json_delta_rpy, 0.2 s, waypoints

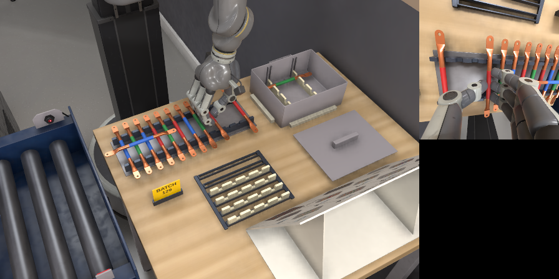R 496 30 893, 1 -21 -98, 1 -98 21, 4, tips 0 -15 175, 30 12 179, 0 12 178, -30 12 178. Base. Camera 1222 -352 1714, -58 30 -75, 47 88 -1

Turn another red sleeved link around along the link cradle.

{"arm": {"position": {"x": 0.0, "y": 3.2, "z": 16.9}, "rotation": {"roll": -0.5, "pitch": 0.1, "yaw": 9.0}, "grip": 0.00, "thumb": {"thumb_x": 0.0, "thumb_y": 14.3, "thumb_z": -6.1}, "index": {"index_x": 0.0, "index_y": -8.7, "index_z": -3.2}, "middle": {"middle_x": 0.0, "middle_y": -7.9, "middle_z": -2.9}, "ring": {"ring_x": 0.0, "ring_y": -8.0, "ring_z": -3.0}}, "base": {"forward": 0.2, "left": 0.0, "turn_left": 0.0}}
